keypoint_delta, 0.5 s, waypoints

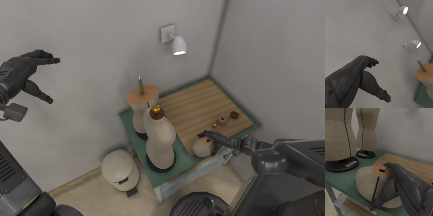R 213 881 397, -57 82 -9, -53 -28 80, 96, tips 9 -11 122, 20 118 116, 2 104 124, -16 101 120, -29 116 93. L -325 323 353, 9 82 57, -13 57 -81, 96, tips 15 12 123, 21 -106 124, 4 -106 125, -13 -107 122, -28 -104 102. Base. Camera 1640, -3 80 60, 100 3 0

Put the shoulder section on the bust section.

R489484515500500504504504496t505528506i500499501m501489501r501485501l501500500 L499500500i500500500m500500500 B500501500
